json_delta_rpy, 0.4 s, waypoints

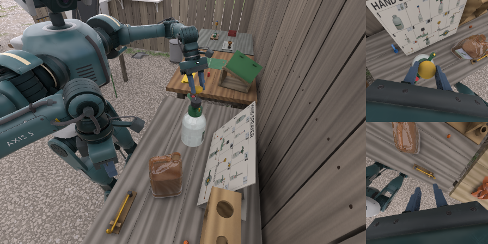R 360 -333 338, -1 0 -100, 64 -77 -1, 31. L 501 115 323, 31 -27 -91, -64 -77 1, 40. Base. Camera 594 -553 746, -16 72 -68, 97 25 3

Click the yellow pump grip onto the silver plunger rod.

{"right": {"position": {"x": 0.5, "y": -0.2, "z": 0.0}}, "left": {"position": {"x": 0.1, "y": 0.1, "z": -3.0}, "rotation": {"roll": 0.1, "pitch": 0.2, "yaw": 0.0}, "grip": 0.01}, "base": {"forward": 0.1, "left": 0.0, "turn_left": 0.0}}
